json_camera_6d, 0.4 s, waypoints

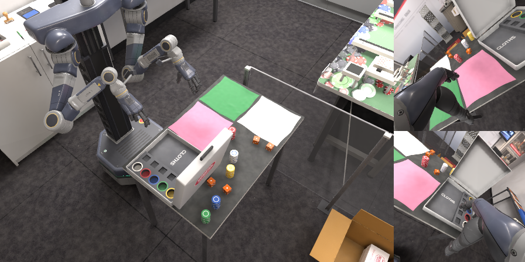R -273 -64 1416, 2 60 80, 76 51 -40, 96, tips 15 -12 123, 23 106 124, 6 106 125, -10 40 71, -22 38 64. L -54 -228 1561, 2 60 80, -76 -51 40, 96, tips 15 12 123, 21 -106 124, 4 -106 125, -13 -107 122, -28 -104 102. Base. Camera 1284, -2 -60 -80
{"right": {"position": [-0.273, -0.064, 1.416], "rotation": [0.653, -0.614, 0.444, 0.757, 0.514, -0.402], "gripper": 0.096, "thumb": [0.015, -0.012, 0.123], "index": [0.023, 0.106, 0.124], "middle": [0.006, 0.106, 0.125], "ring": [-0.010, 0.040, 0.071], "little": [-0.022, 0.038, 0.064]}, "left": {"position": [-0.054, -0.228, 1.561], "rotation": [-0.653, 0.614, -0.443, -0.757, -0.514, 0.402], "gripper": 0.096, "thumb": [0.015, 0.012, 0.123], "index": [0.021, -0.106, 0.124], "middle": [0.004, -0.106, 0.125], "ring": [-0.013, -0.107, 0.122], "little": [-0.028, -0.104, 0.102]}, "base": [0.000, 0.000, 0.000]}

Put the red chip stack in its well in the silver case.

{"right": {"position": [-0.275, -0.065, 1.416], "rotation": [0.653, -0.614, 0.444, 0.757, 0.514, -0.403], "gripper": 0.096, "thumb": [0.015, -0.012, 0.123], "index": [0.023, 0.106, 0.124], "middle": [0.005, 0.106, 0.125], "ring": [-0.010, 0.040, 0.068], "little": [-0.021, 0.038, 0.061]}, "left": {"position": [-0.055, -0.230, 1.561], "rotation": [-0.653, 0.614, -0.444, -0.757, -0.513, 0.404], "gripper": 0.096, "thumb": [0.015, 0.012, 0.123], "index": [0.021, -0.106, 0.124], "middle": [0.004, -0.106, 0.125], "ring": [-0.013, -0.107, 0.122], "little": [-0.028, -0.104, 0.102]}, "base": [0.014, 0.000, 0.000]}
